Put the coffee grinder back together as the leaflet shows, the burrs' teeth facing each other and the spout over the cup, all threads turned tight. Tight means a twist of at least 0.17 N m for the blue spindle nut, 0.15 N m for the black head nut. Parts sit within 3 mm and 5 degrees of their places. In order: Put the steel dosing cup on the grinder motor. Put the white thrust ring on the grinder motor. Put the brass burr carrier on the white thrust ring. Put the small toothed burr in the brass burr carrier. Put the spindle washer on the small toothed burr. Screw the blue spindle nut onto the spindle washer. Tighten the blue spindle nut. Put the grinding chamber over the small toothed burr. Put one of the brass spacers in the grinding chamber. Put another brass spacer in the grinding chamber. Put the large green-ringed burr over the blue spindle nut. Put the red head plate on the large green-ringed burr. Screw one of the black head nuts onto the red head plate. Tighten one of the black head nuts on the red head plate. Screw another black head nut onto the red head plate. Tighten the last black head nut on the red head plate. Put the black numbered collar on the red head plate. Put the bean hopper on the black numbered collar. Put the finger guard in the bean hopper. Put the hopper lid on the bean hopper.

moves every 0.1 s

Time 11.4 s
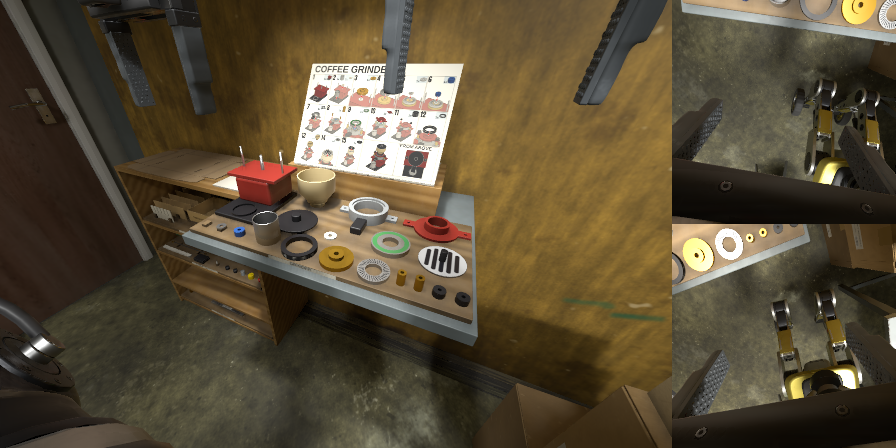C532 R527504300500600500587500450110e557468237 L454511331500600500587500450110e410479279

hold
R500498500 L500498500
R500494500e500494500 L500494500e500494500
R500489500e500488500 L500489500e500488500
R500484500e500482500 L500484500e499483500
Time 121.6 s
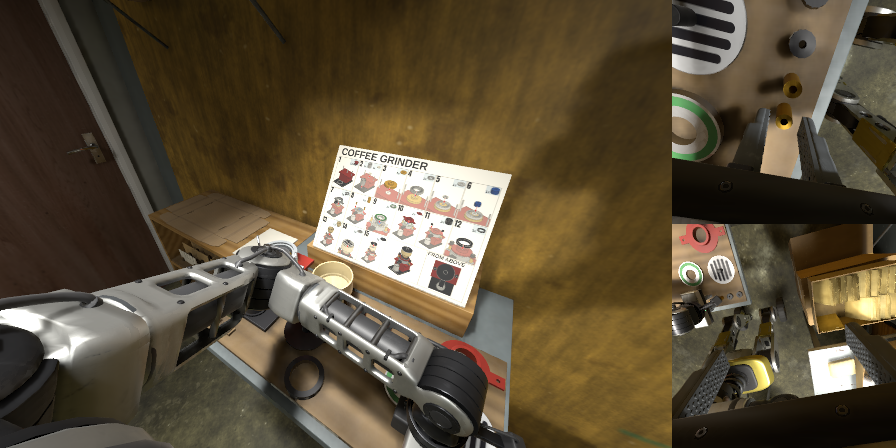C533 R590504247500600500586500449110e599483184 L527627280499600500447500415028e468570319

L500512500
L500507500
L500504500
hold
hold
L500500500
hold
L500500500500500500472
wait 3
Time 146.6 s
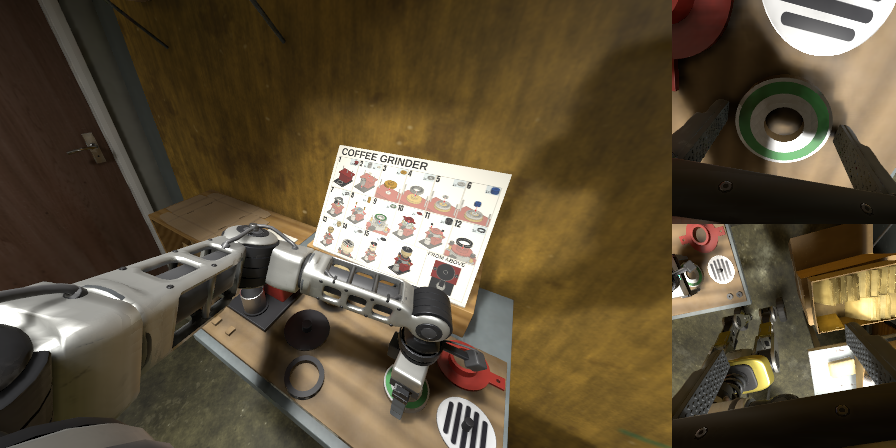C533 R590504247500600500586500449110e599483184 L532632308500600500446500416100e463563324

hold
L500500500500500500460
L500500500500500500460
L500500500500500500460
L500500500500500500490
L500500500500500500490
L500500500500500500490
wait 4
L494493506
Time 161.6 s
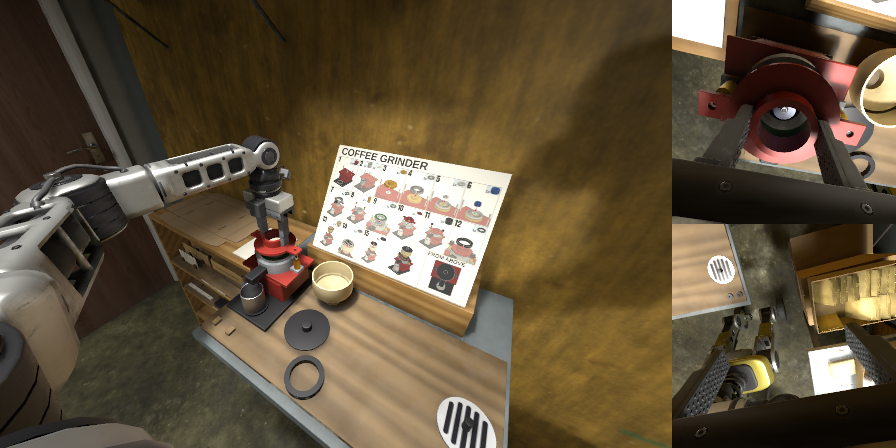C533 R590504247500600500586500449110e599483184 L459593374500600500584500446058e412540320

L501503500
L501503500
L500503500
L500504500
L500505500
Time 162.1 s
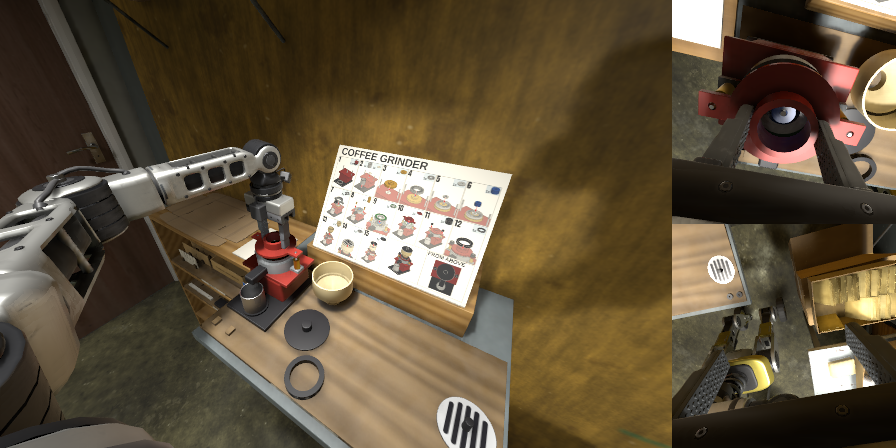C533 R590504247500600500586500449110e599483184 L459595374500600500584500446058e412541320

L500506500
L500505500
L500505500
L500505500
L500505500
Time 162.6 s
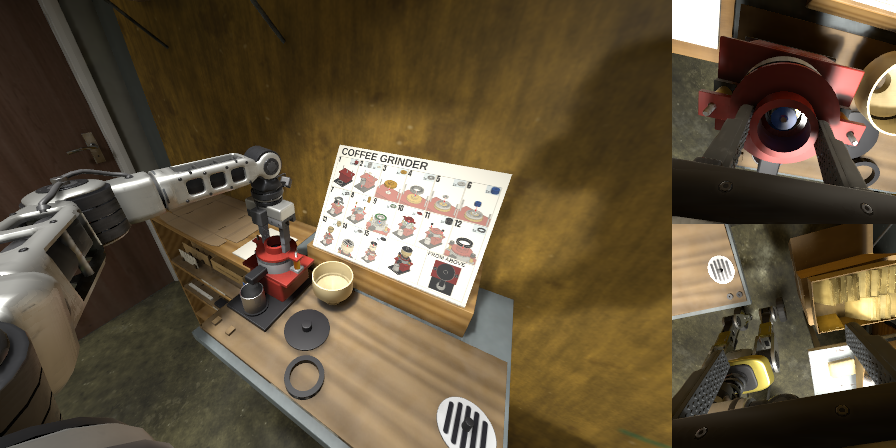C533 R590504247500600500586500449110e599483184 L459598374500600500584500446058e413542320

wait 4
L499502499
hold
hold
hold
L500500500500500500500
hold
hold
hold
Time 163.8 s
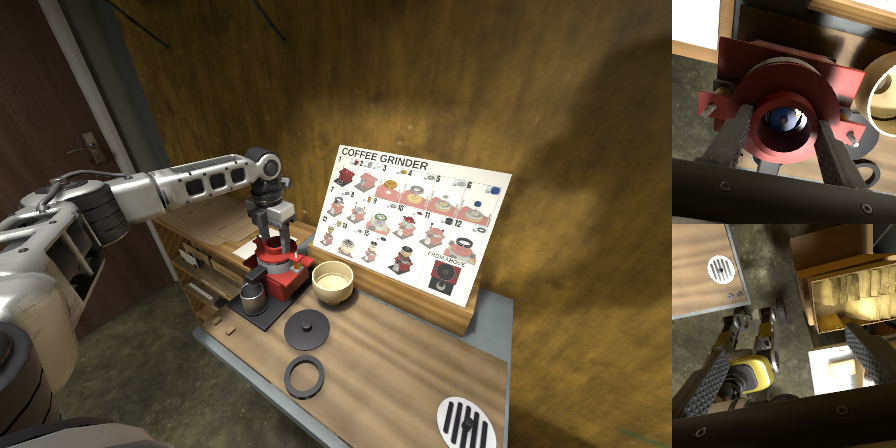C533 R590504247500600500586500449110e599483184 L459598375500600500584500446058e412542319

L500500500500500500510
hold
hold
hold
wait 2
L499491500
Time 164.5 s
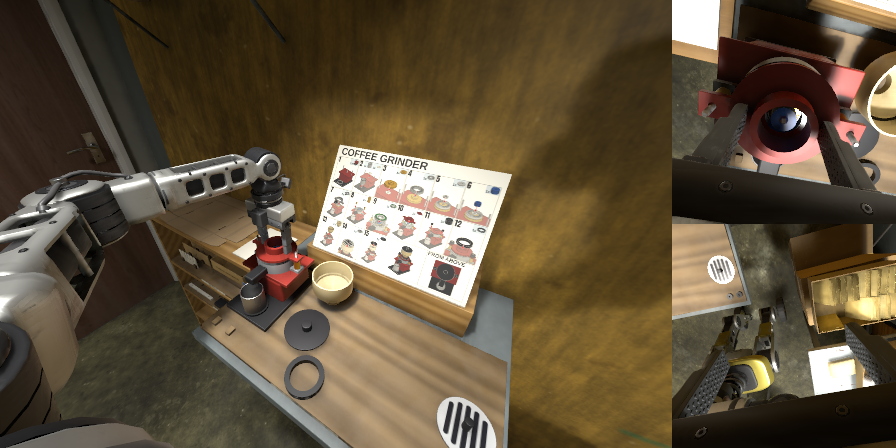C533 R590504247500600500586500449110e599483184 L459598374500600500584500446068e412542319

L501481498
L508474489500497500500
L515475480499493501500
L524484470499491501500
L531495462500491500500
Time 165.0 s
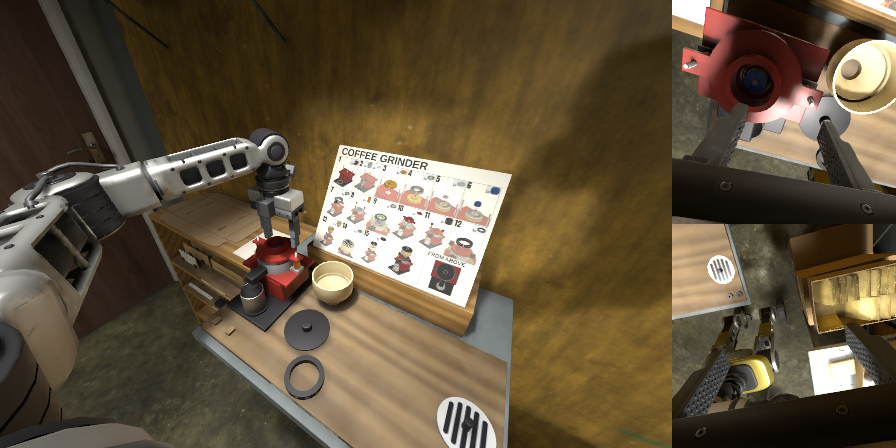C533 R590504247500600500586500449110e599483184 L468587364500600500589500455068e412540319

L533503458500491500500
L533507457499490500500
L534510457499490500500e509504505
L534512458500491499500e511503506
L533512459500491499500
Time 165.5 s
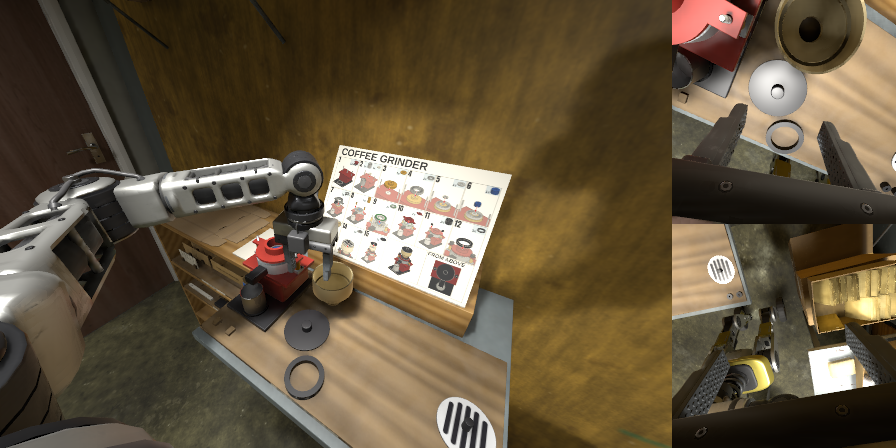C533 R590504247500600500586500449110e599483184 L486592341500600501596500471068e415542321

L533513459499491500467
L533514459499490500500
L533514459500490500500
L532514459500491499500
L532515459499491499500
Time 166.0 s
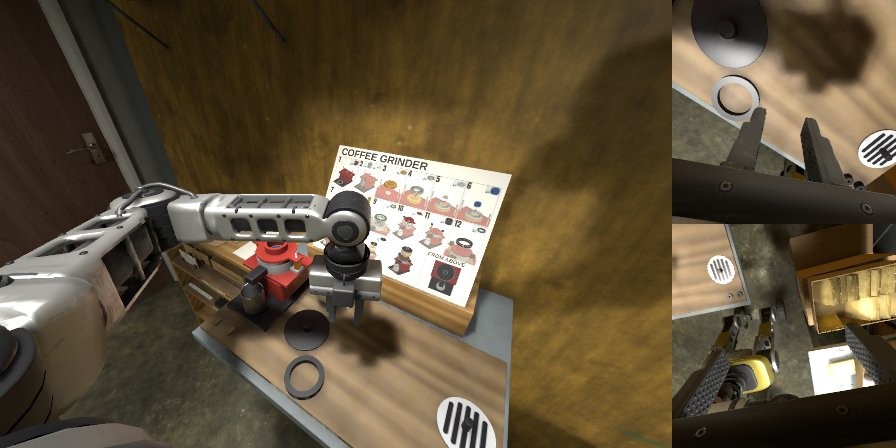C533 R590504247500600500586500449110e599483184 L503600319500600500599500489035e430548326

L532516460499490500500e539513506
L533516460500490500500
L533516460500490500500
L532516459500491500500
L532517460500491499500
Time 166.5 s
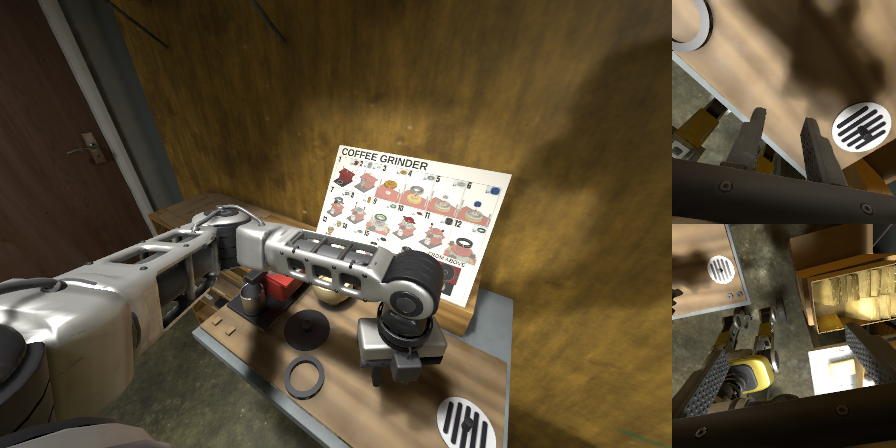C533 R590504247500600500586500449110e599483184 L521608297499600500600501506035e453557327

L532517460500491499500
L532517460500490500500e545516486
L531517461500490500500e543514483
L528515465500491499500
L523512470500491499500
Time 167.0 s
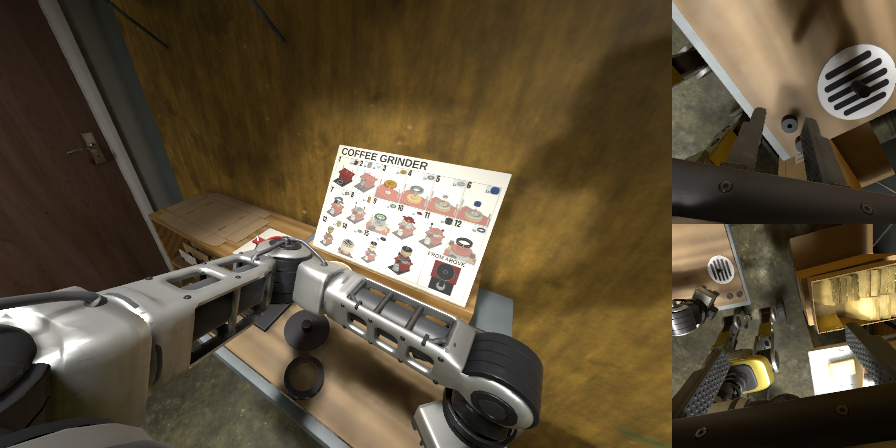C533 R590504247500600500586500449110e598483184 L537617276500600500597500524035e477566319

L517510478499491499500
L513507485499491499500
L507504492500494500500
hold
hold
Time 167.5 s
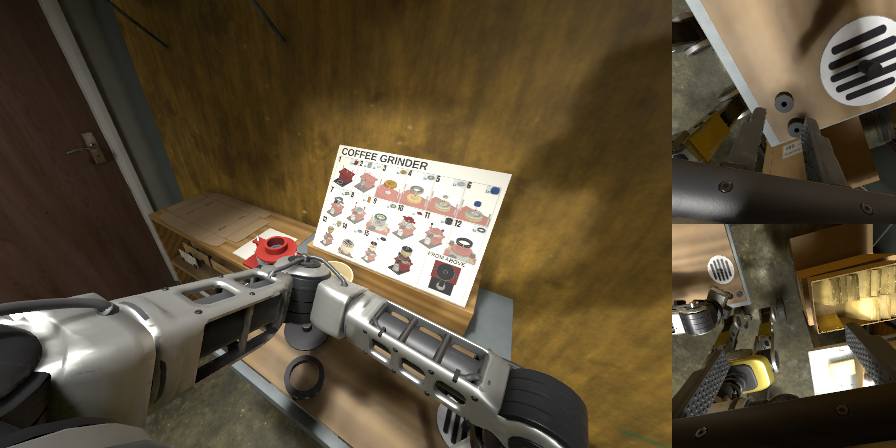C533 R590504247500600500586500449110e599483184 L542620271500600500594500535035e484569313

hold
L500509500
L500518500
L499522500
L500521501
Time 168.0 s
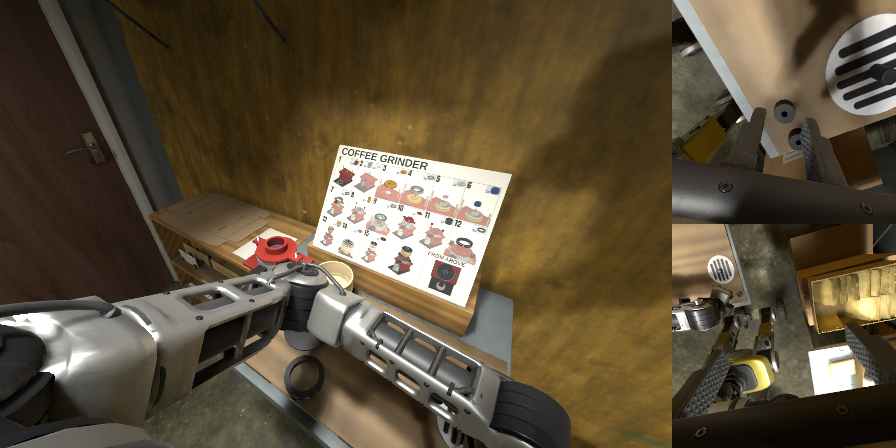C533 R590504247500600500586500449110e599483184 L542627271500600500594500534035e482572312

L500517500
L500512500
L500507500
L500504500
L500502500
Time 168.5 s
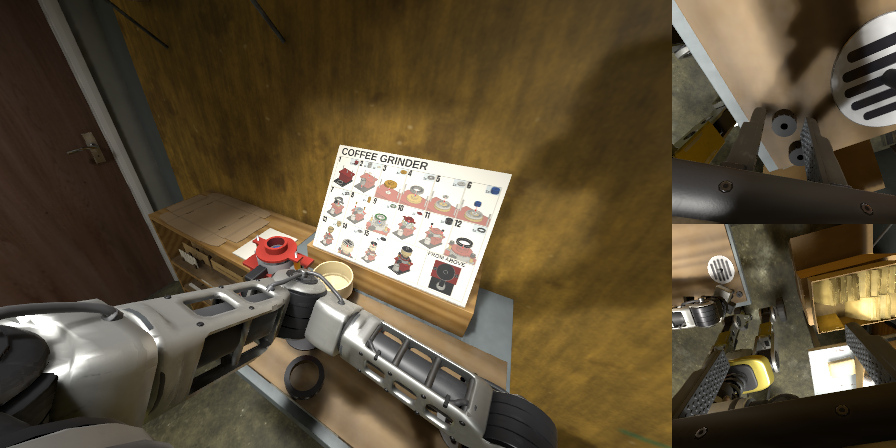C533 R590504247500600500586500449110e599483184 L542632271500600500594500534035e482575311

hold
hold
L500500500500500500480
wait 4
L500500500500500500490
hold
hold
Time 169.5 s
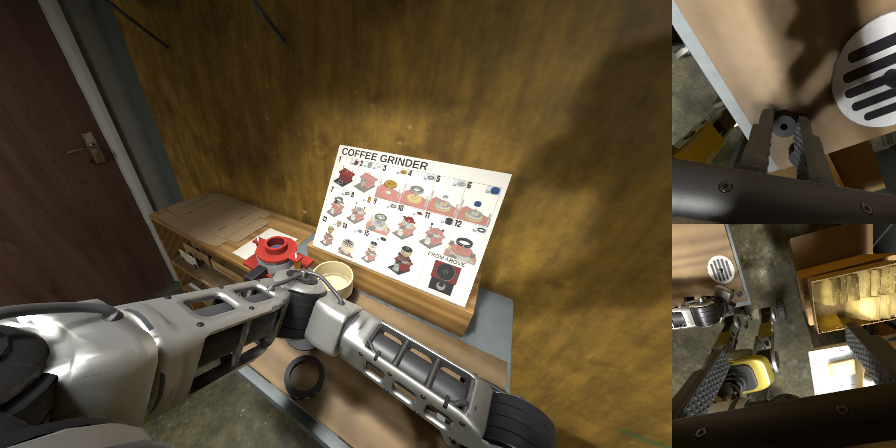C533 R590504247500600500586500449110e599483184 L542632271500600500594500534021e482575311

L495494506500495500500e494495507
L489487514500490500500
L481482522500487500500
L475481529500487500500
L471480534500487500500
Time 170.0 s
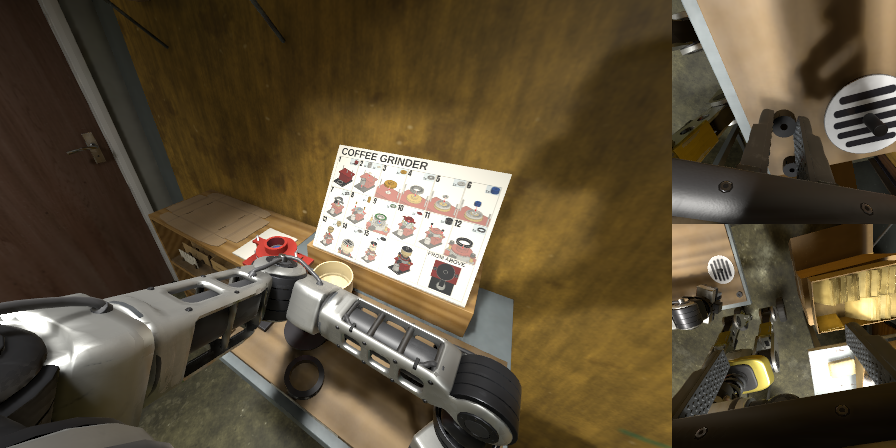C533 R590504247500600500586500449110e599483184 L534625280500600500587500550021e472572317

L468479537500487500500
L467480538500487501500e457484516
L467481538500487501500e457482513
L467481538500488500500e456482509
L467481539500488500500e455481506
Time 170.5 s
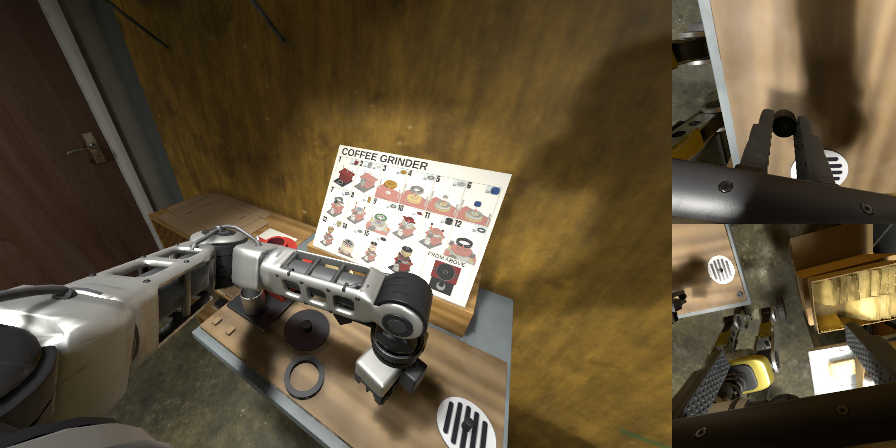C533 R590504247500600500586500449110e599483184 L516614300501600500572500569021e448563325

L467481539500487501500
L467482539500487501500
L467483539500487500500
L467483539500487500500
L466483539500488501500
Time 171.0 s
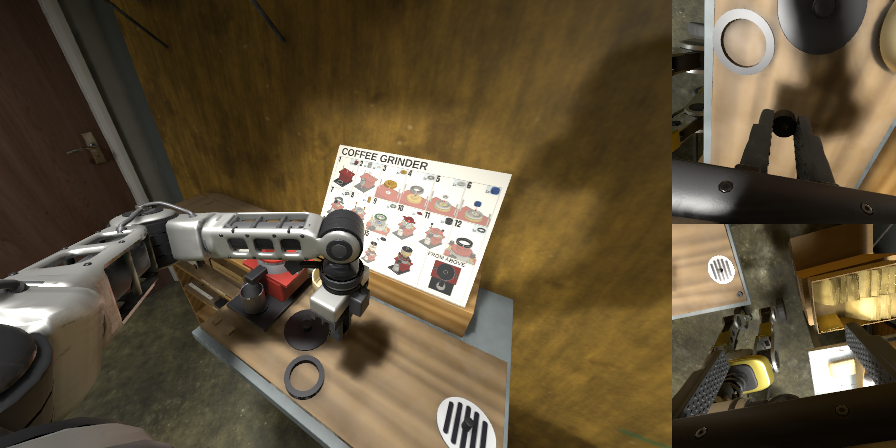C533 R590504247500600500586500449110e599483184 L498604322501600500553500585021e426554324

L466484540500488501500
L466485540501487500500
L466485540501487500500
L466485539500487500500
L466485540500487501500
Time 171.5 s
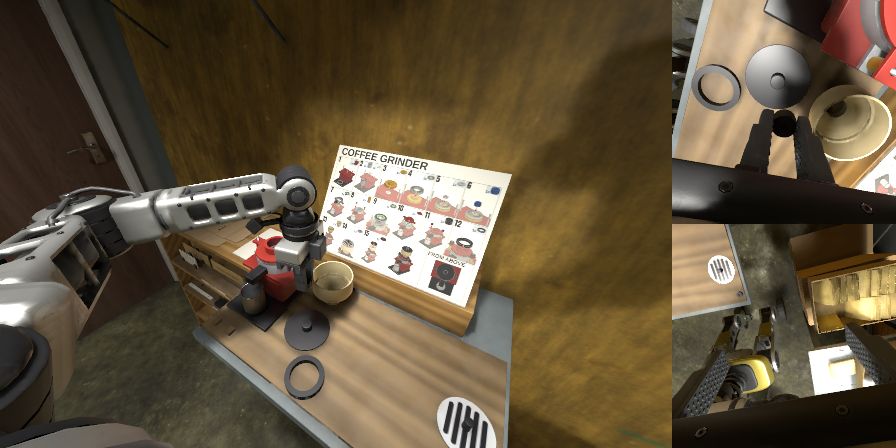C533 R590504247500600500586500449110e599483184 L480596343501600500531500595021e412547318

L466486540500488501500
L466488540500488500500e491488496
L466489540501487500500e494491497
L465490541501487500500e499496500
L465493541500487501500e503498502
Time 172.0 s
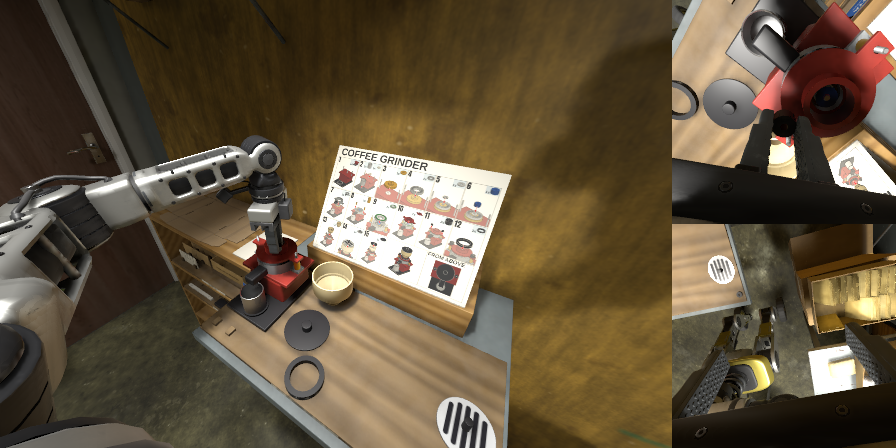C533 R590504247500600500586500449110e599483184 L461589365501600500508500600021e408543317

L466495540500487501500e506498504
L471500535501488500500e506498504
L475506529501488500500
L484511520501487501500
L492513511501488501500
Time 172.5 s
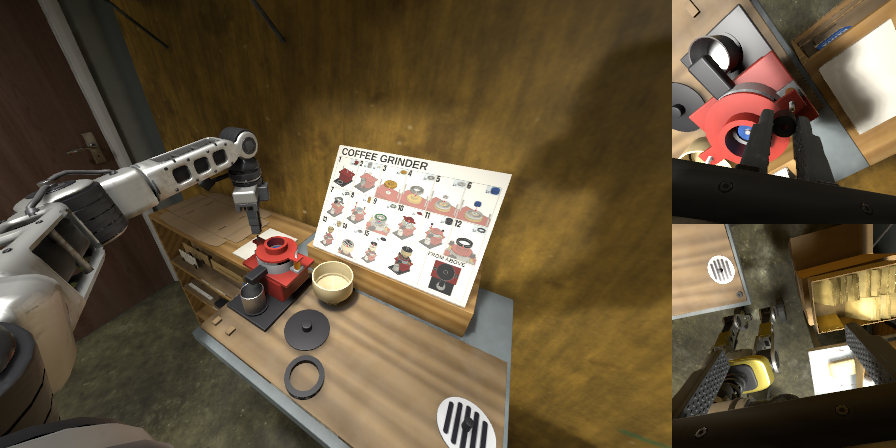C533 R590504247500600500586500449110e599483184 L446590382501600500483500599021e412542319

L497509505501493501500
hold
hold
hold
L500501499
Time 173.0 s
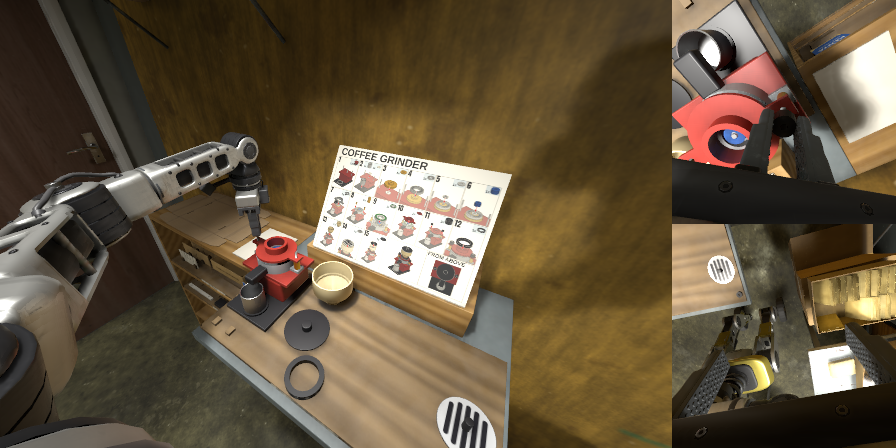C533 R590504247500600500586500449110e599483184 L445593383500600501477499597021e412543319

L500502499
L500503500
L500505500
L500506500
L500506500
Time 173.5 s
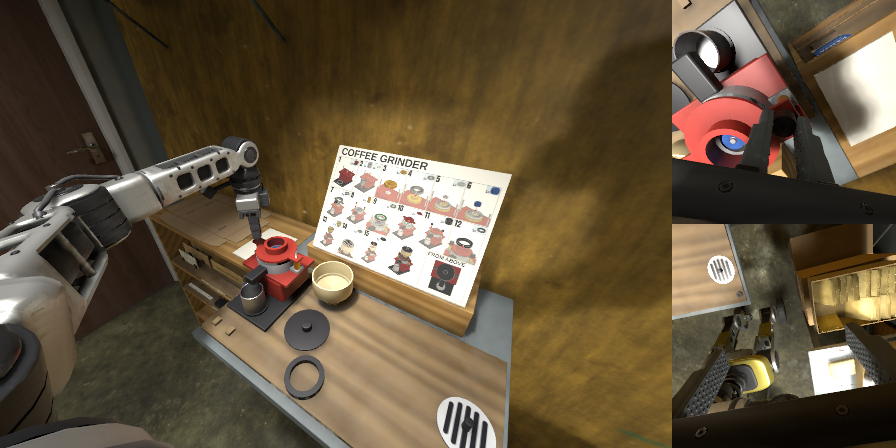C533 R590504247500600500586500449110e599483184 L445595383500600500477500597021e412544319

L500505500500500499500
L500505500
L499505500
L500505500
hold
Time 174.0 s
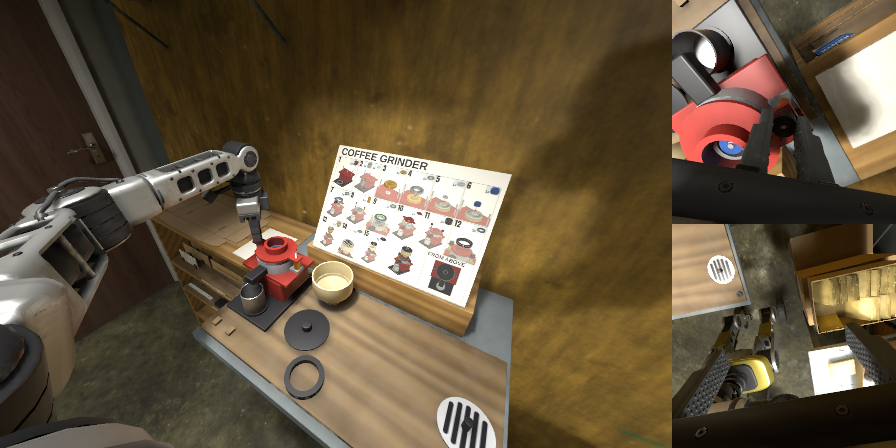C533 R590504247500600500586500449110e599483184 L445597383501600500477500597021e412544319

hold
hold
L500502500500524500500
L500502500500548500500
L500502500500558500500
L500502500500559500500
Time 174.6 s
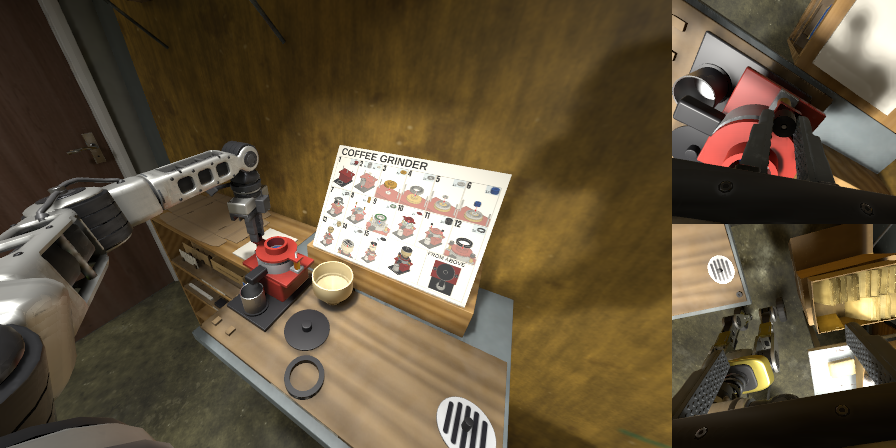C533 R590504247500600500586500449110e599483184 L445597383501600500532500595021e412545319

L500502500500559500500e500496501
L500502500500559500500
L500502500500559500500
L500502500500558500500
L500502500500558500500
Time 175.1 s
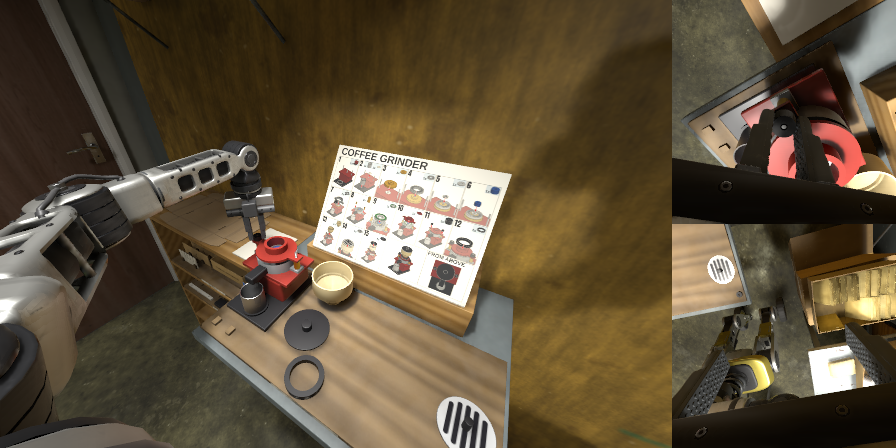C533 R590504247500600500586500449110e599483184 L445597383500600500599500515021e412544319

L499502500500559500500
L499502500500559500500
L499502500500559500500e498498498
L499502500500559500500
L499502500500559500500
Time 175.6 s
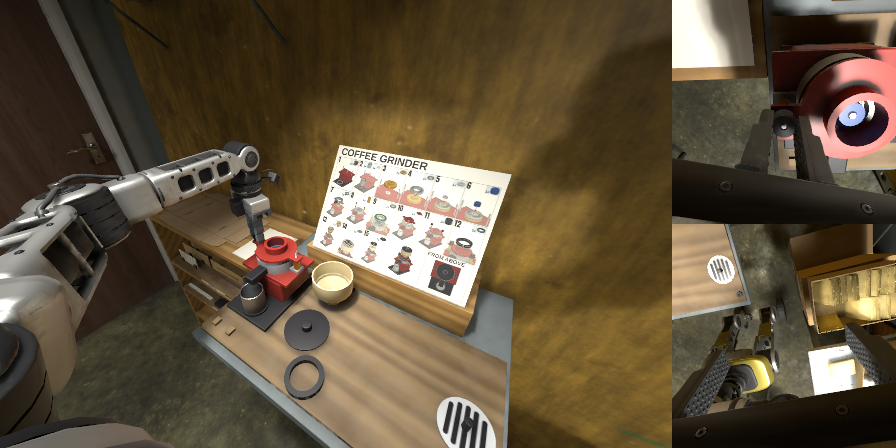C533 R590504247500600500586500449110e599483184 L445597383500600500559500419021e412543319

L499502500500559500500
L499502500500558500500
L499502500500558500500e499498500
L499502500500559500500
L499502500500559500500
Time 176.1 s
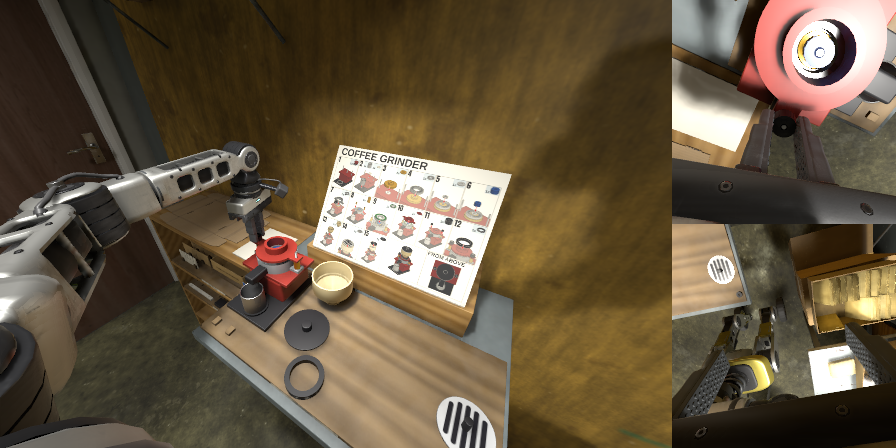C533 R591504247500600500586500449110e599483184 L445597383500600500456500410021e412543319

L499502500500559500500
L499502500500559500500
L499502501500558500500e500496501
L499502501500558500500
L499502501500555500500
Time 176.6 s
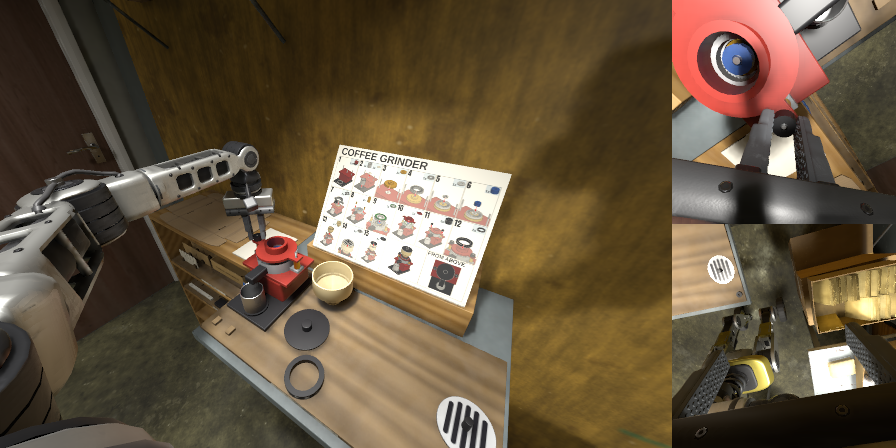C532 R590504247500600500586500449110e599483184 L445597383500600500400500497021e412542319

L499502501500535500500
hold
L499502501500502500500
hold
L500501501
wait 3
L500500500
hold
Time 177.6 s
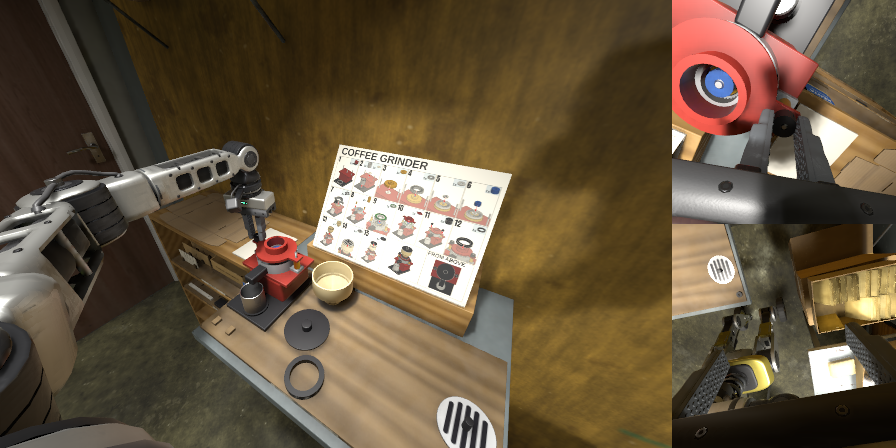C533 R590504247500600500586500449110e599483184 L445597383500600500404500527021e412542319

hold
hold
L500500500500500500510
L500500500500500500509
hold
L500501500500485500500
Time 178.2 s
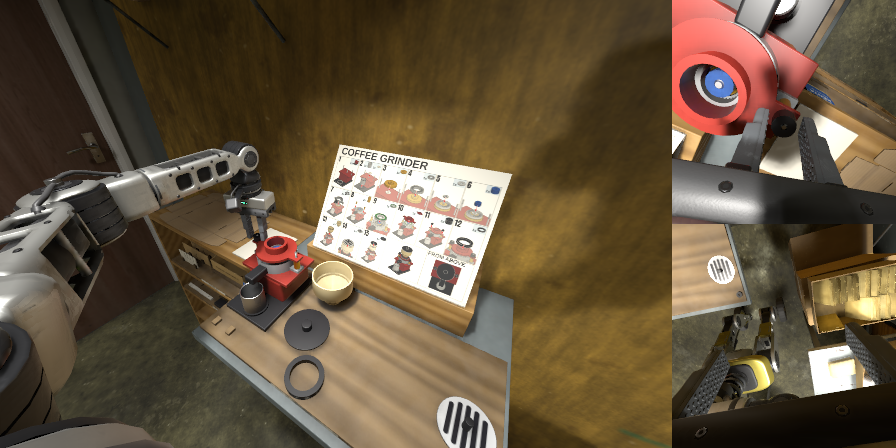C533 R590504247500600500586500449110e599483184 L445597383500600500404500527030e412542319

L500502500500463500500
L500502500500448500500
L500501500500444500500
L500500500500444500500
L500500500500444500500
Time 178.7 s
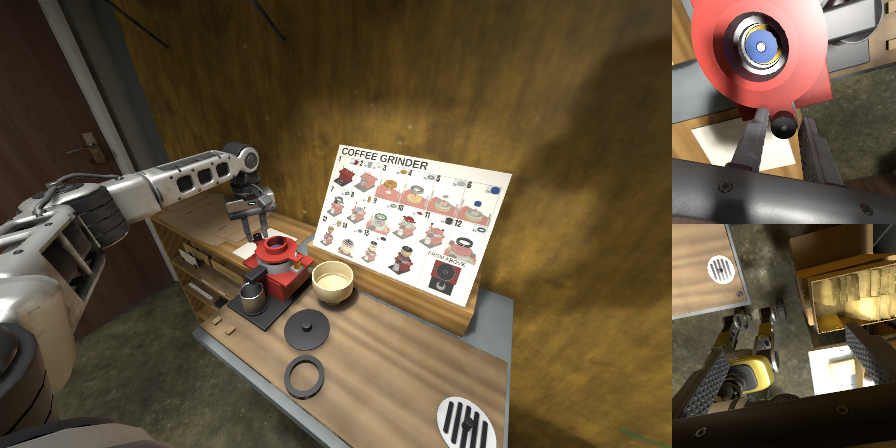C533 R590504247500600500586500449110e599483184 L445598383500600501418500443030e412543319

L500500500500443500500e501497502
L500500500499443500500
L499499500500443500500
L500500500500444500500
L500500500500444500500
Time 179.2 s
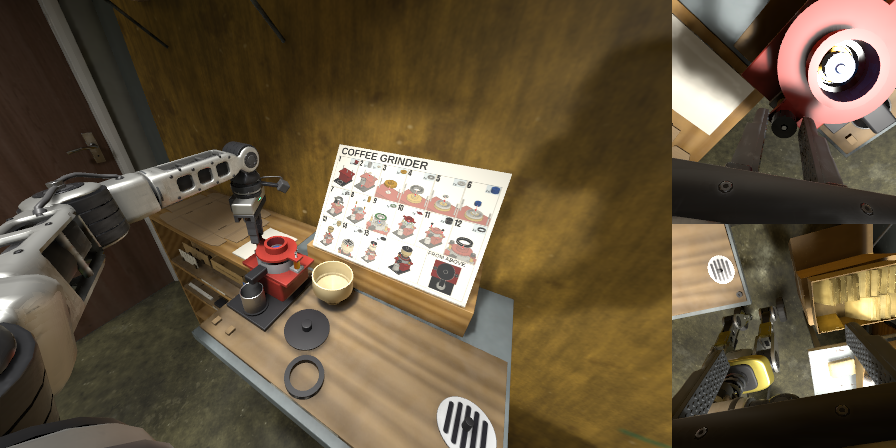C533 R590504247500600500586500449110e599483184 L445597383500600500510500400030e412543319

L500500500500444500500
L500501500500444500500
L500500500500443500500
L500500500500443500500e500498500
L500500500500444500500
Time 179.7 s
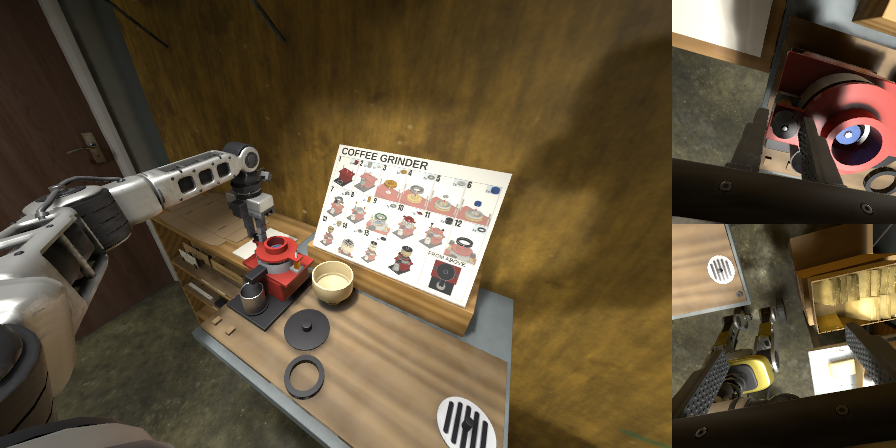C533 R590504247500600500586500449110e599483184 L445598383500600500592500460030e412544319

L500500500500444500500
L500500499500443500500
L500500500500443500500
L500500500500444500500
L500500500500444500500e499499499
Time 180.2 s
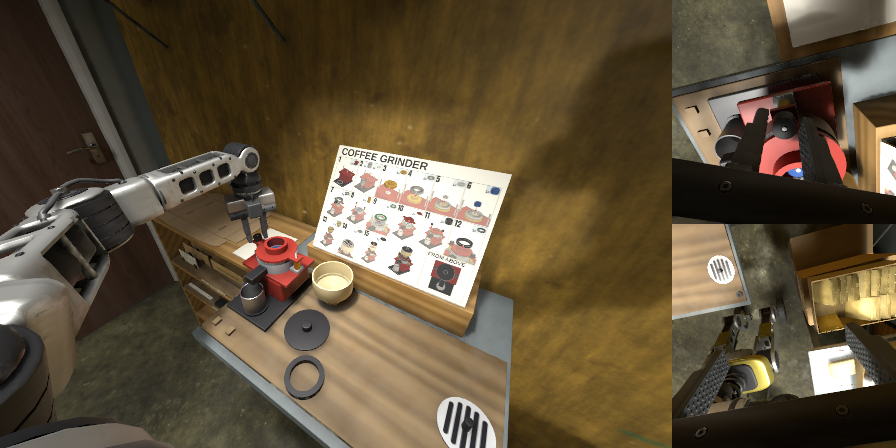C533 R590504247500600500586500449110e599483184 L445598383500600500580500560030e413545319

L500500500500443500500
L500500500500443500500
L500500500500444500500
L500500500500444500500
L500500500500444500500e499497500
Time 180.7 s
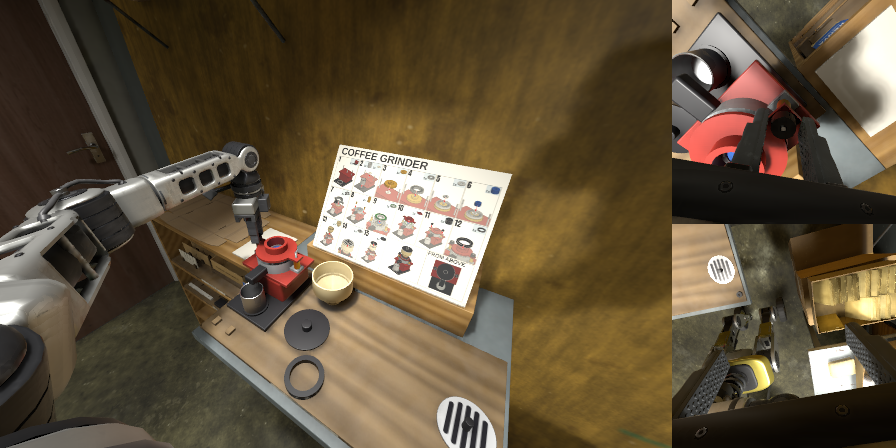C533 R590504247500600500586500449110e599483184 L445598383500600500487500599030e413545319

L500500500500458500500
L500499500501480500485
L500500500
hold
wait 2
L500500500500501500490
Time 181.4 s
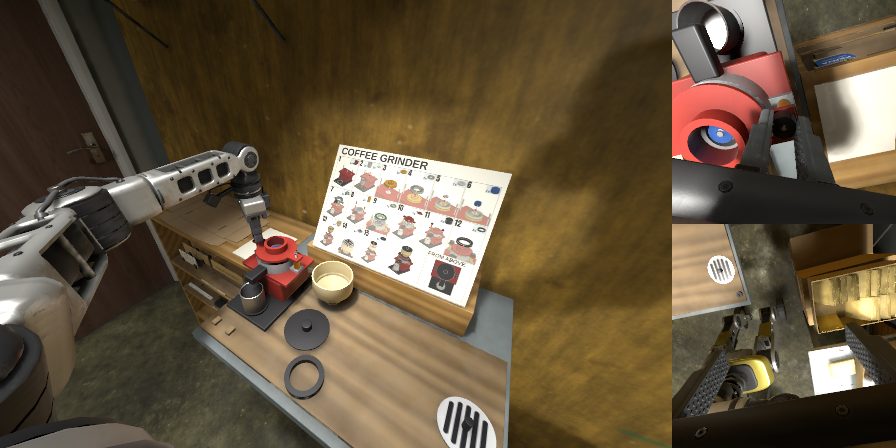C533 R590504247500600500586500449110e599483184 L445597383500600500451500587021e412544319

hold
L500500500500500500500
hold
hold
L500501500500515500500
L500501500500537500500
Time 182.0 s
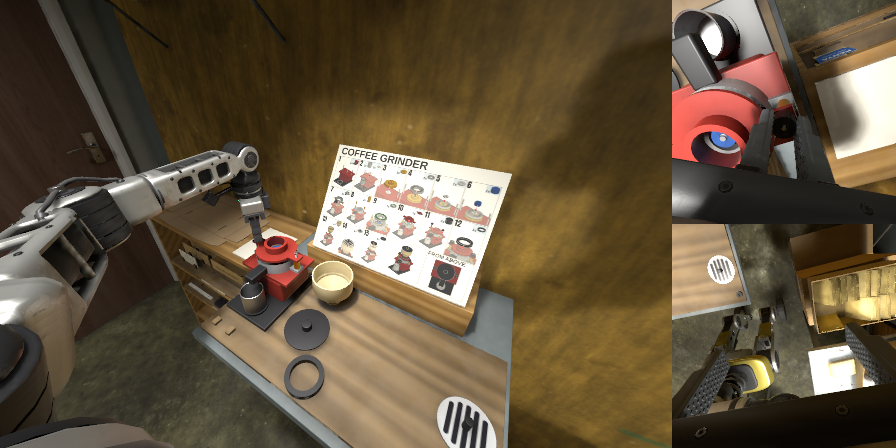C533 R590504247500600500586500449110e599483184 L445597383500600500466500594021e412544319

L500501500500552500500
L500501500500556500500
L500501500500556500500
L500501500500557500500
L500501500500557500500
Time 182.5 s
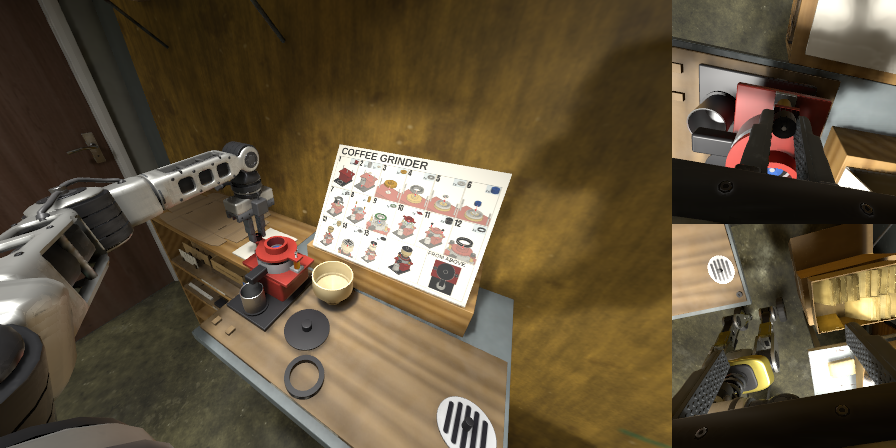C533 R590504247500600500586500449110e599483184 L445597383500600500565500576021e412545319

L500501500500556500500e500496501
L500501500500556500500
L500501500500557500500
L500501500500557500500
L500501500500557500500
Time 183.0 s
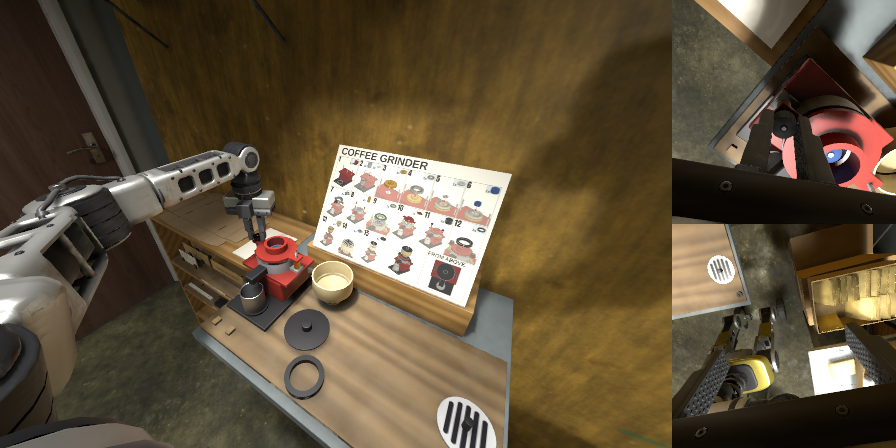C533 R590504247500600500586500449110e599483184 L445598383500600500598500481021e412544319

L500501500500557500500
L500501500500556500500
L499501500500556500500e499497500
L499501500500557500500
L499501500500557500500
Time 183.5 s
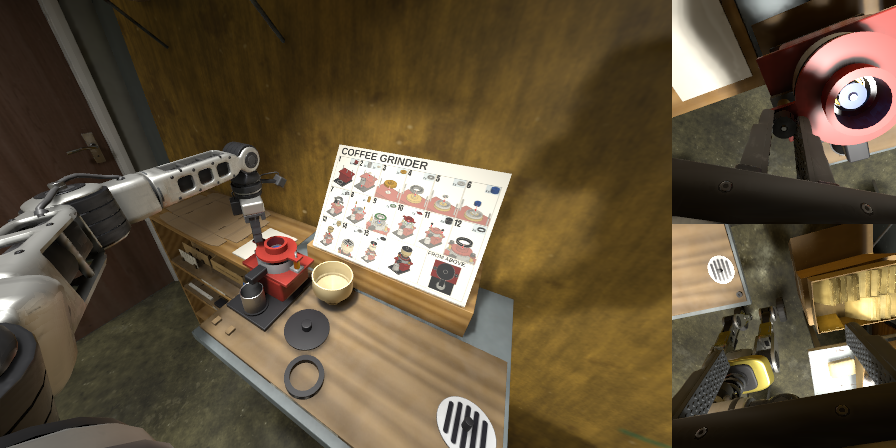C533 R590504247500600500586500449110e598483184 L445598383500600500532500405021e412543319

L499501500500556500500
L499501500500556500500
L499501500500557500500
L499501500500557500500e499496500
L499501500500556500500
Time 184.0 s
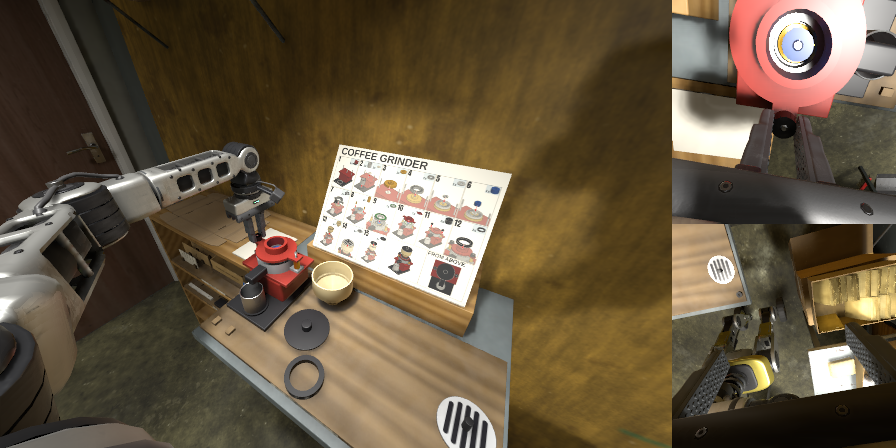C533 R590504247500600500586500449110e598483184 L445598383500600500433500426021e412543319

L500501500500556500500
L500501500500557500500
L500501500500557500500
L500501500500556500500
L500501500500542500500
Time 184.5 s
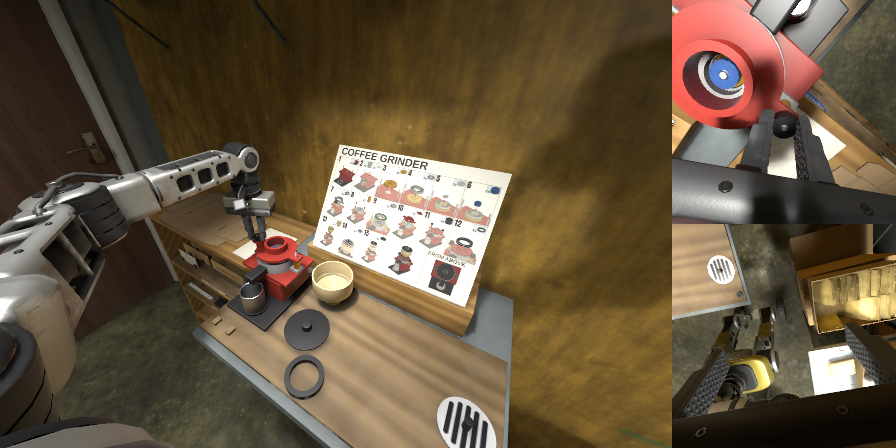C533 R590504247500600500586500449110e599483184 L445598383500600500402500519021e412543319

L500501500500520500500
hold
hold
L500501500500499500510
L500501500500499500509
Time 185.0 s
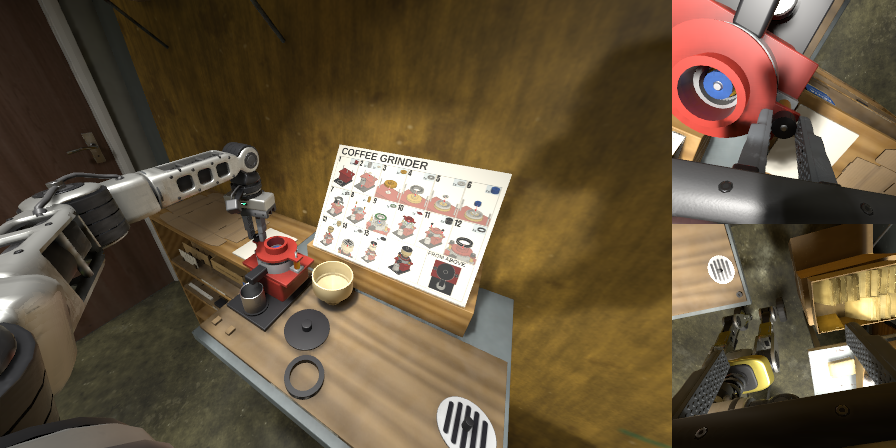C533 R590504247500600500586500449110e599483184 L445598383500600500404500528030e412543319

hold
L500499501
L500499501500495500500
L500499500500474500500
L501500500500454500500e499497499
